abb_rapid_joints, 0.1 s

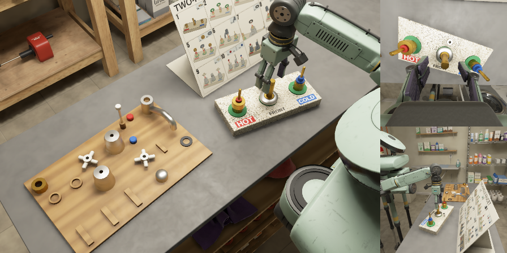R joints 104 110 -67 108 117 -104 19, 520 -295 124, 0 0 -100, -14 -99 0, 66. Torso joints 579. Base. Camera 172 435 943, 40 -44 -80, -75 -66 -1
MoveAbsJ [104.2,110.3,-66.9,107.8,117.0,-104.2,18.9], vmax, fine, tool0;
g_MoveTo 66.2;
Set_torso [579.3];
Set_base [0.0,0.0,0.0];

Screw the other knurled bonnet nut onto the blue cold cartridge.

MoveAbsJ [99.7,111.6,-62.7,105.6,119.5,-108.3,22.0], vmax, fine, tool0;
Set_torso [580.4];
Set_base [-0.1,-0.1,0.0];
